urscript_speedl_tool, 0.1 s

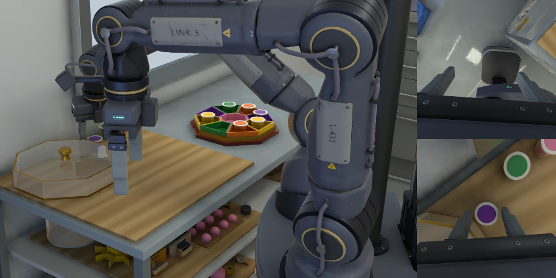R -280 659 1552, -11 97 23, 90 0 43, 52. L -116 441 916, 0 100 0, 7 0 100, 110. Base. Camera 705, 1 39 92, 100 -2 0

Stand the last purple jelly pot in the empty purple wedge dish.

speedl(in_tool([0.000, 0.000, 0.000, 0.00, 0.00, 0.00]), a=5) # right
rq_move(169) # right
speedl(in_tool([0.000, 0.000, 0.000, 0.00, 0.00, 0.00]), a=5) # left
rq_move(0) # left
set_base([0.000, 0.000, 0.00])
